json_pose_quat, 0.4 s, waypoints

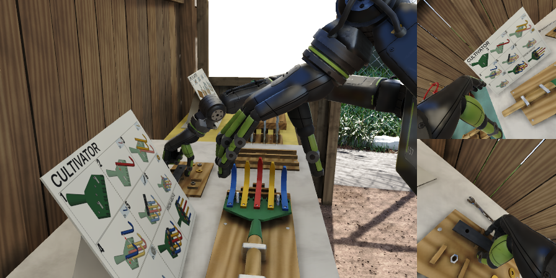R 676 -246 27, 0 1 -100, 100 3 0, 25, tips 15 19 124, 15 75 126, 7 44 75, -10 41 66, -21 39 60. L 403 328 272, 0 0 -100, -100 0 0, 96, tips 15 12 123, 21 -106 124, 4 -106 125, -13 -107 122, -28 -104 102. Base. Camera 406 814 451, 16 -95 -28, -99 -16 -1
{"right": {"position": [0.676, -0.246, 0.027], "rotation": [0.001, -0.697, -0.717, -0.002], "gripper": 0.025, "thumb": [0.015, 0.019, 0.124], "index": [0.015, 0.075, 0.126], "middle": [0.007, 0.044, 0.075], "ring": [-0.010, 0.041, 0.066], "little": [-0.021, 0.039, 0.060]}, "left": {"position": [0.403, 0.328, 0.272], "rotation": [0.001, 0.707, -0.707, -0.001], "gripper": 0.096, "thumb": [0.015, 0.012, 0.123], "index": [0.021, -0.106, 0.124], "middle": [0.004, -0.106, 0.125], "ring": [-0.013, -0.107, 0.122], "little": [-0.028, -0.104, 0.102]}, "base": [0.000, 0.000, 0.000]}

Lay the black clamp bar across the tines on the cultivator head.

{"right": {"gripper": 0.015, "thumb": [0.015, 0.026, 0.124], "index": [0.015, 0.065, 0.126], "little": [-0.021, 0.040, 0.059]}, "left": {"rotation": [0.000, 0.707, -0.707, -0.001]}}
